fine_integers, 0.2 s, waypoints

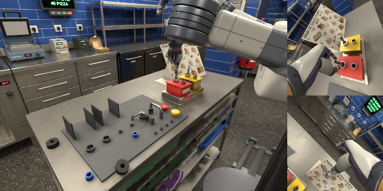R 623 -125 445, 0 0 -100, 100 0 0, 96, tips 15 -12 123, 21 106 124, 4 106 125, -13 107 122, -28 104 102. L 492 15 173, 2 -2 -100, -27 96 -2, 13, tips 15 -27 124, 15 -66 125, 6 -44 74, -10 -41 66, -21 -40 59. Base. Camera 233 792 421, 46 -77 -45, -86 -51 0
62284,-12490,44501,-22204,-22218,4,9600,1495,-1203,12307,2112,10564,12424,395,10633,12533,-1255,10668,12163,-2809,10437,10222,49171,1504,17342,-4242,30955,-338,1308,1496,-2694,12410,1545,-6648,12548,638,-4356,7402,-963,-4059,6628,-2122,-3960,5905,0,0,0

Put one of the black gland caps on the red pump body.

62272,-12491,44498,-22206,-22219,3,9600,1492,-1200,12307,2112,10562,12425,393,10631,12533,-1256,10666,12164,-2810,10436,10223,49168,1505,18542,-4240,30968,-326,1306,1504,-2676,12412,1537,-6617,12545,632,-4367,7426,-963,-4060,6635,-2122,-3860,6005,-2,-5,0
